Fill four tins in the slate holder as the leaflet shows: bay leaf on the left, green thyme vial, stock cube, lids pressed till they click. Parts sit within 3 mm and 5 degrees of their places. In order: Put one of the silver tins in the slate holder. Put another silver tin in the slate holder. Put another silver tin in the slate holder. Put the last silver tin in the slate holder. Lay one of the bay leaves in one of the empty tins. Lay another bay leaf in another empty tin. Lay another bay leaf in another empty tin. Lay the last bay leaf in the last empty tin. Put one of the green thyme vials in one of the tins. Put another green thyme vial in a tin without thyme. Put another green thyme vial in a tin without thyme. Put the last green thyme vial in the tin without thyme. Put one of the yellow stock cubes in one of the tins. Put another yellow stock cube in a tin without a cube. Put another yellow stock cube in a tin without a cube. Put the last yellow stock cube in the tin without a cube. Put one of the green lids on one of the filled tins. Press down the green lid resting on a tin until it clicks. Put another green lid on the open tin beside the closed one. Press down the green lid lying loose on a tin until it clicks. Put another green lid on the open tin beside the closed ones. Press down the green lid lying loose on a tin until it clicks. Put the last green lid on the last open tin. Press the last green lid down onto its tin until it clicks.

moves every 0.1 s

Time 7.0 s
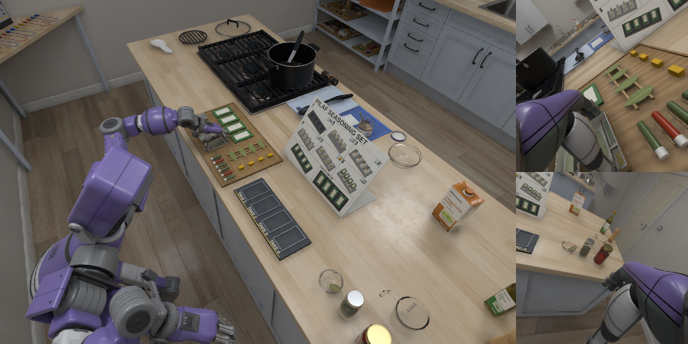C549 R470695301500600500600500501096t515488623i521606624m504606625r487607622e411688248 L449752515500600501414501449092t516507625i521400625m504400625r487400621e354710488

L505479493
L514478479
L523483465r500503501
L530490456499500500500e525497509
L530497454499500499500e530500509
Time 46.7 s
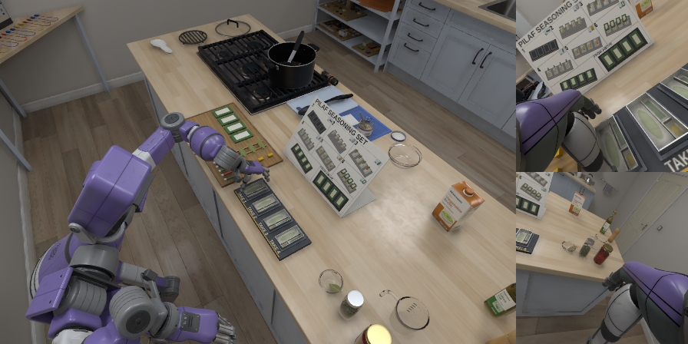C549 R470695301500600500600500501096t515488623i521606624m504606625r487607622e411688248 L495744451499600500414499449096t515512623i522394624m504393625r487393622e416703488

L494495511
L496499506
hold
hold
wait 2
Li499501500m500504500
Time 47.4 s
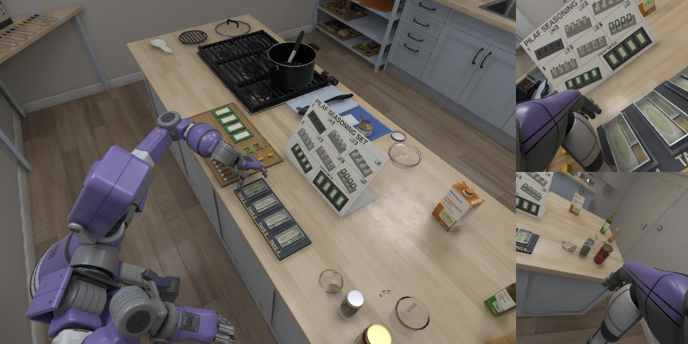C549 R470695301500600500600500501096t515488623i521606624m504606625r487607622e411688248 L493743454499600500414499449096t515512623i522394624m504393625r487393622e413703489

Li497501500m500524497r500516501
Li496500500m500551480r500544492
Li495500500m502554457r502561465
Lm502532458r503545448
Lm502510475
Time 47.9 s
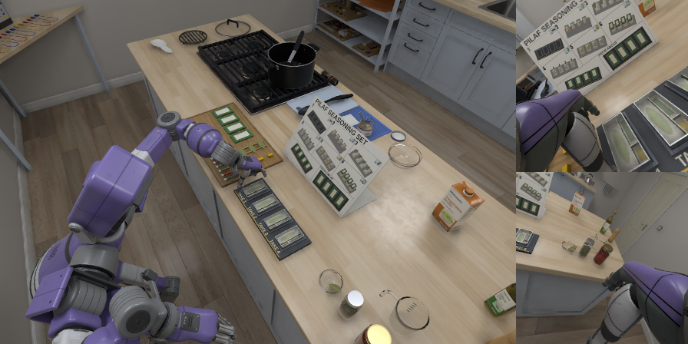C549 R470695301500600500600500501096t515488623i521606624m504606625r487607622e411688248 L493743454499600500414499449073t515512623i516394624m506455585r489458587e413703489

Lm500503492r501503482
Lm500501495r500501494
Lr500499496
Lr500499497
L500500501t500492502i500508502
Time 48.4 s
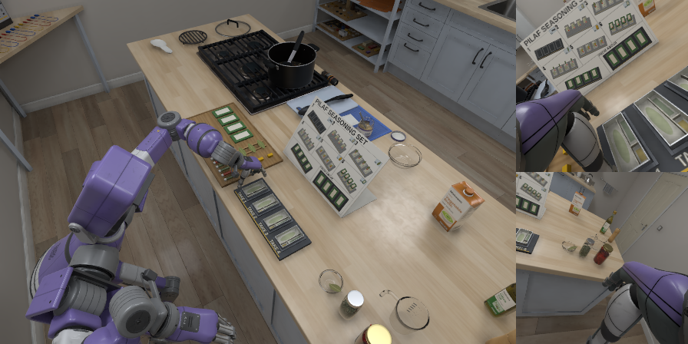C549 R470695301500600500600500501096t515488623i521606624m504606625r487607622e411688248 L493743454499600500414499449072t515513623i515394624m506456574r490460567e413703489

L496500509t500487502i500513502
L490500520t500484501i500516501
L483500533t500488500i500512500
L479500541t500490500i500511500
L477501546t499489500i499512500
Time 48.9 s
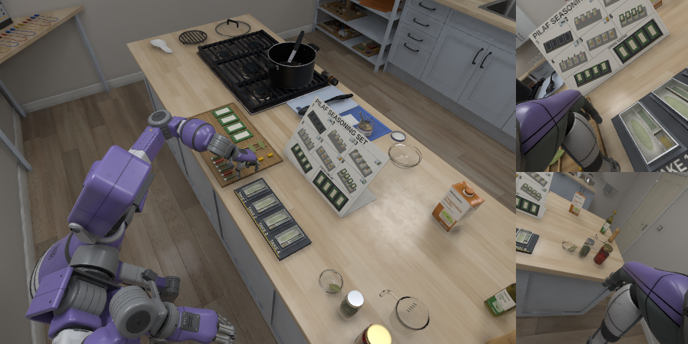C549 R470695301500600500600500501096t515488623i521606624m504606625r487607622e411688247 L487743466499600500414499449043t516493625i515415626m506456574r490460566e401704493

L475501549t500488500i500511500
L475500549t500490500i500510500
L476500548t500492500i500506500
Re500500500 L478503545t500499499i500505499e466506499
L479507542i500501500e470507499
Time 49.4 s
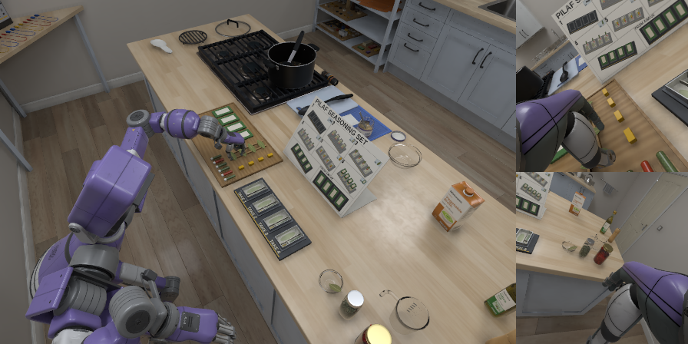C549 R470695301500600500600500501096t515488623i521606624m504606625r487607622e411688247 L474744491499600500414499450022t515479624i515429625m506457574r490460566e379706494

L485511529t500499500i500502500e479505498
L492514515t501491499i501508499m500500499r500500498
L497511505t500499501i499500500m500499500r499500500
L500504501t499500500i499497500m500500501r500500501
Lm500500501r500500501
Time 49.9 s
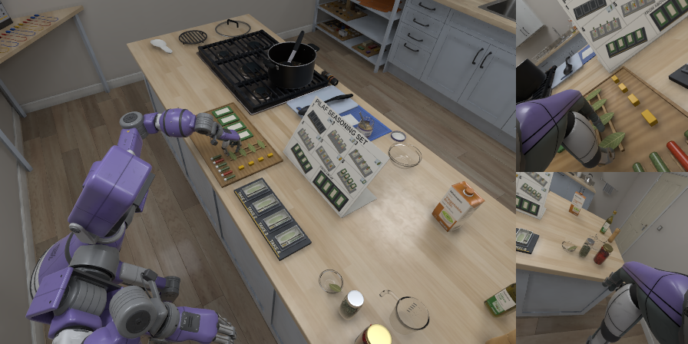C549 R470695301500600500600500501096t515488623i521606624m504606625r487607622e411688248 L469749500499600500414499450018t516477624i515432625m506456574r490460565e373707493

Li500499500
L500501500
L500505500500500499500
L500510500
L500512500
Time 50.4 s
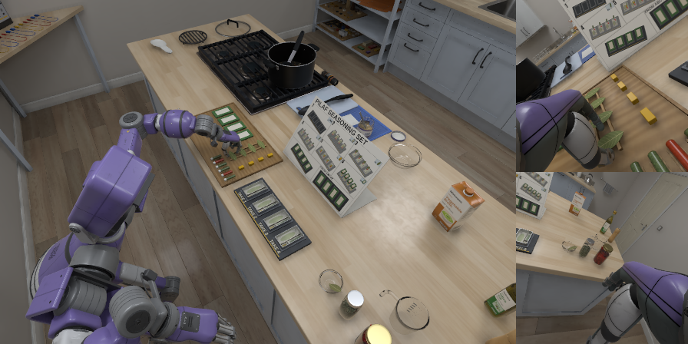C549 R470695301500600500600500501096t515488623i521606624m504606625r487607622e411688248 L470752500500600500414500449020t515477624i515429625m506456575r490460566e373707493

L500510500t500498500i500502500
L501506500t500496500i500505500
L500504500t500496500
Lt500496500i500505500
Lt500497500
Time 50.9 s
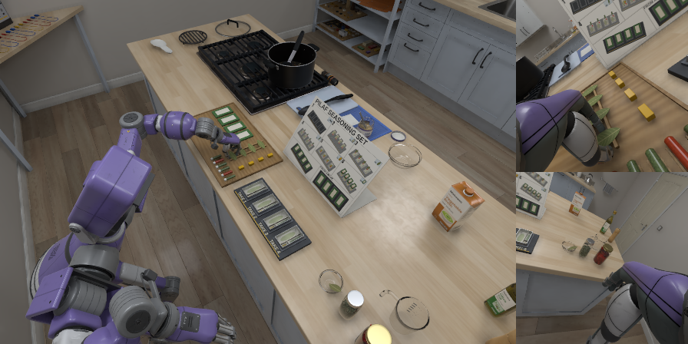C549 R470695301500600500600500501096t515488623i521606624m504606625r487607622e411688248 L470754500500600500414500449013t515473624i515434626m506457574r490460566e373707493

Lt500497500
Li500504499m500500499r500500499
L500499500i500505498m500500497r500500497
L501490499501502500500t501496499i501506499
L503479496501505501500m500500497r500500497
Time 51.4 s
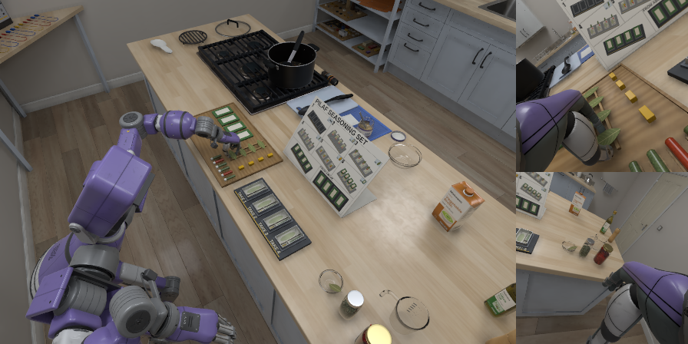C549 R470695301500600500600500501096t515488623i521606624m504606625r487607622e411688248 L470751499500600501413501451012t515473624i515436625m506456572r490460563e373707493

L509475484500510502500m500500497
L517478471500515502500t500495499i500504499m500500497r500499498
L522486461501518502500
L524494456501519503500
L524499456500518503500
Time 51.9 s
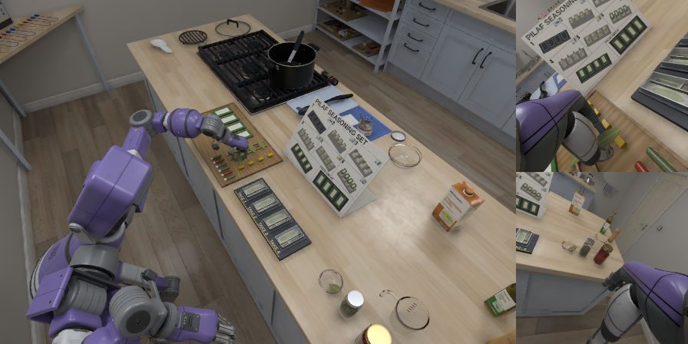C549 R470695301500600500600500501096t515488623i521606624m504606625r487607622e411688248 L480743482496600502402497478011t515472624i515436626m506456569r490459561e384705494

L524500456500518503500
L524500456501518503500
L524500455501519502500
Re500500500 L524500456500518502500e536493492
L524500456500518503500
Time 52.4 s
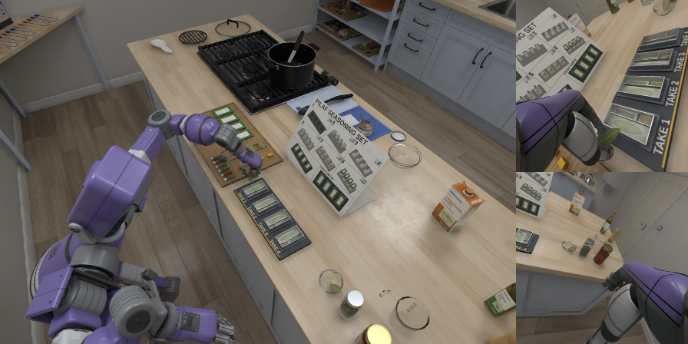C549 R470695301500600500600500501096t515488623i521606624m504606625r487607622e411688248 L493743459492600505401492511011t515472624i515436626m506456569r490459561e403704492

L524499456500518502500
L524501456500519502500
L524500455501519502500
L523500456501518503500
L524500456500518503500e540495475
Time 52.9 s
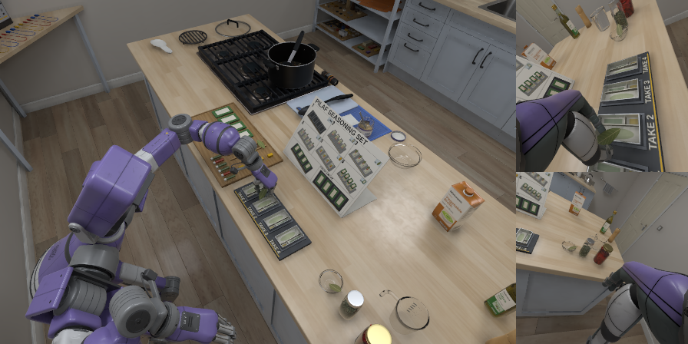C549 R470695301500600500600500501096t515488623i521606624m504606625r487607622e411688247 L505743436489599510411486544011t515472624i515436626m506456569r490459561e425701483

L524500456500518502500
L524500456501518502500
L523500456501518502500
L524500455500519502500
L524500456500518502500
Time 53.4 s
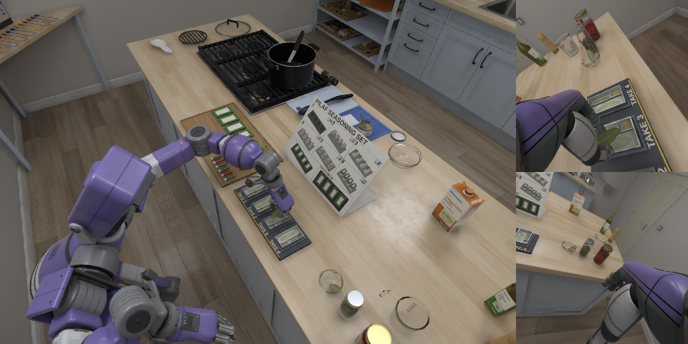C549 R470695301500600500600500501096t515488623i521606624m504606625r487607622e411688248 L517743415489598514429482568011t515472624i515436626m506456569r490459561e445700466

L523502456501518502500e530498454
L522503459501517502500
L517505468500513501500
L510508481500508501500
L505506492
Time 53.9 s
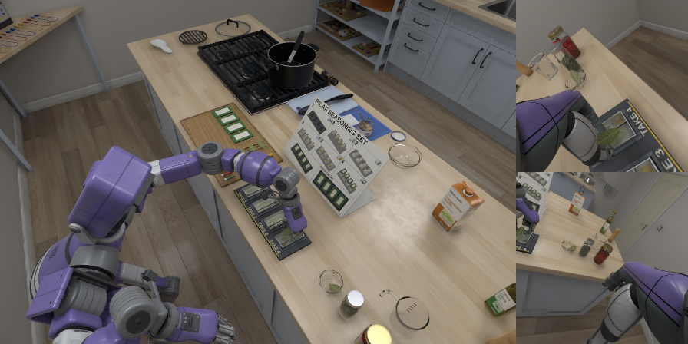C549 R470695301500600500600500501096t515488623i521606624m504606625r487607622e411688248 L527746396489598518450479584011t515472624i515436626m506456569r490459561e458701444

hold
L500500500
L500500500500500499500
hold
L500501500
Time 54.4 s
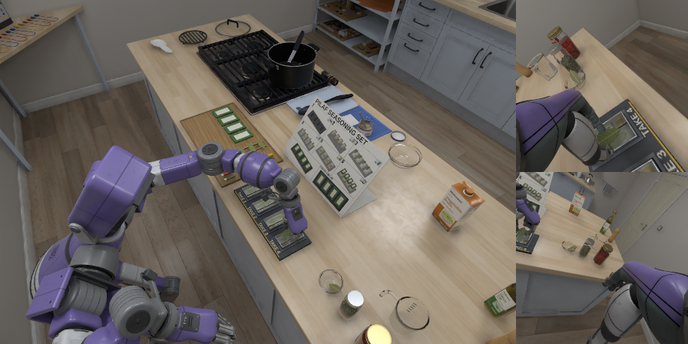C549 R470695301500600500600500501096t515488623i521606624m504606625r487607622e411688248 L527746396490598518450479584011t515472624i515436626m506456569r490459561e458701443

L499504499
L498507499499501499500
L498507500
L499506500t500497499i501503499
L500504500t500499500i500501500
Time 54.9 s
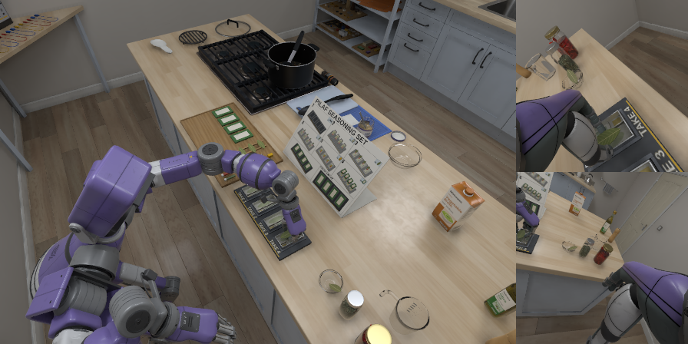C549 R470695301500600500600500501096t515488623i521606624m504606625r487607622e411688248 L527749396491598517451481585011t515472624i515436625m506456569r490459561e458703445

L500503500t500501500i500499500
Lt500501500
L500501500t500502500i500498500
Lt500502500i500498500
Lt500504500i499496500
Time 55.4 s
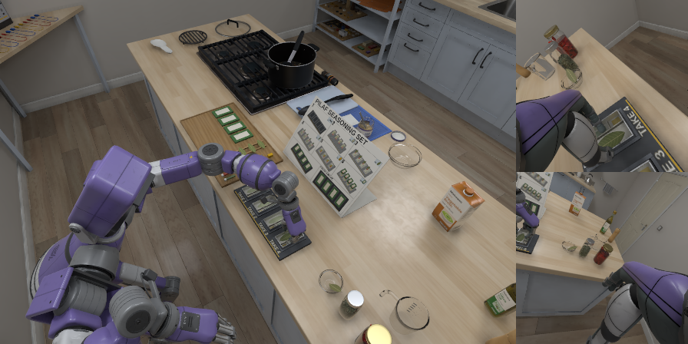C549 R470695301500600500600500501096t515488623i521606624m504606625r487607622e411688248 L527750396491598517451481585015t515475624i515433626m506456568r490459561e458704445

hold
L500499501t500501500i500498500m500500502r500501502
L498491505500498499500i500498500m500501503r500501503
L496483511500495499500m500501503r500501504
L490483524499490499500m500500502
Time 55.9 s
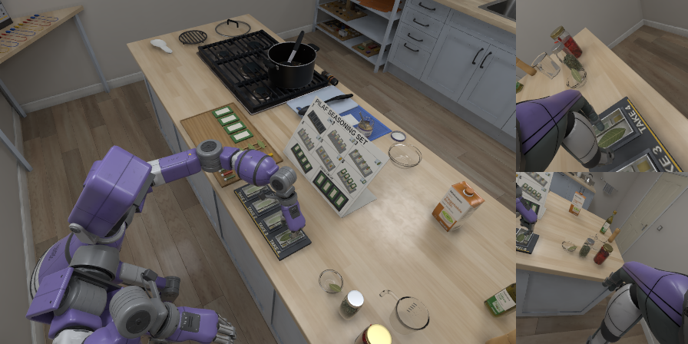C549 R470695301500600500600500501096t515488623i521606624m504606625r487607622e411688248 L526746398491598517448481583019t515477624i515429626m506457571r490460564e457702448

L485490537499485498500m500500502e478491541
L482495546499482498500r500500501
L481498546499482498500m500499502
L481500547499481498500
L482499546499481498500
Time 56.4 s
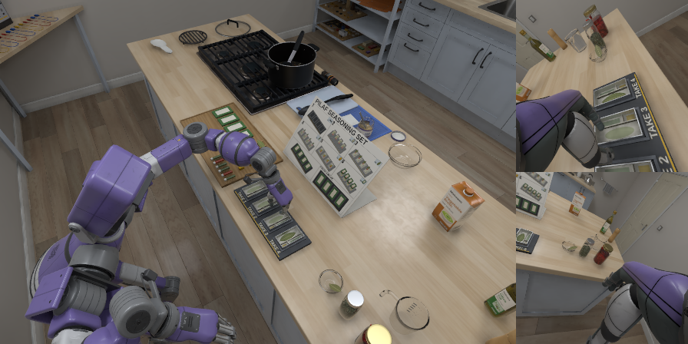C549 R470695301500600500600500501096t515488623i521606624m504606625r487607622e411688247 L517744420491599512424485563019t515477624i515429626m506457574r490460566e442700470

L482500546499481498500
L481500546499482498500
L481500547500482498500
L481500547500481498500e465499523
L481500546499481498500
